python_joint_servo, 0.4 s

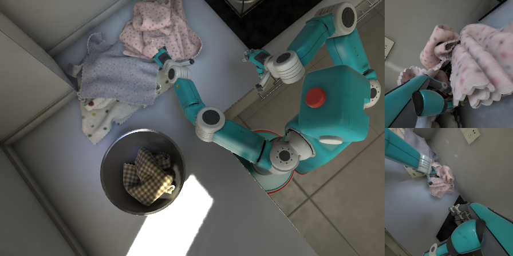R joints 126 11 -77 109 -94 104 -84, 299 40 213, 0 0 -100, 100 0 0, 63, tips 10 -8 81, 14 69 82, 3 70 83, -8 70 80, -19 69 68. L joints 93 30 -107 48 60 -20 46, 570 187 23, 36 -2 -93, -93 5 -36, 2, tips 10 -25 83, 17 -34 83, 5 -39 83, -6 -27 43, -14 -26 39. Torso joints 275. Camera 150 378 1038, 15 -11 -98, -63 -78 -1
right.servo_j([2.193, 0.194, -1.343, 1.898, -1.649, 1.807, -1.465])
right.gripper.move(0.063)
right.move_thumb(0.010, -0.008, 0.081)
right.move_index(0.014, 0.069, 0.082)
right.move_middle(0.003, 0.070, 0.083)
right.move_ring(-0.008, 0.070, 0.080)
right.move_little(-0.019, 0.069, 0.068)
left.servo_j([1.617, 0.517, -1.873, 0.846, 1.046, -0.346, 0.807])
left.gripper.move(0.002)
left.move_thumb(0.010, -0.025, 0.083)
left.move_index(0.017, -0.034, 0.083)
left.move_middle(0.005, -0.039, 0.083)
left.move_ring(-0.006, -0.027, 0.043)
left.move_little(-0.014, -0.026, 0.039)
torso.move(0.275)

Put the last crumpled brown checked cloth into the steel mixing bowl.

right.servo_j([2.195, 0.194, -1.340, 1.901, -1.647, 1.809, -1.462])
left.servo_j([1.689, 0.577, -1.827, 1.032, 0.651, -0.514, 1.209])
left.gripper.move(0.000)
left.move_thumb(0.021, -0.068, 0.033)
left.move_index(0.006, -0.007, 0.062)
left.move_middle(0.001, -0.013, 0.062)
left.move_ring(-0.006, -0.027, 0.040)
left.move_little(-0.014, -0.026, 0.037)
